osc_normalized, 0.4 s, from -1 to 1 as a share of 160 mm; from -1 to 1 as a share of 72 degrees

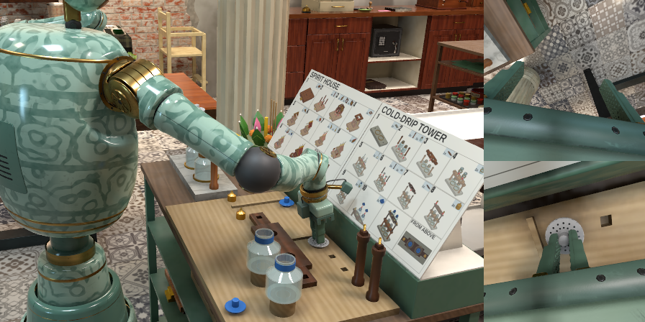R 441 -479 804, 16 -7 -98, -47 -88 -1, 14. L 375 397 1064, 0 0 -100, -43 90 0, 110. Base. Camera -643 -1175 1520, 69 62 -37, 67 -74 2

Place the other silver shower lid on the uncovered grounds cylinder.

[0.031, 0.190, 0.234, 0.000, 0.000, 0.000, 0.89, 0.000, 0.000, 0.000, 0.000, 0.000, 0.000, -1.00, 0.000, 0.000, 0.000]
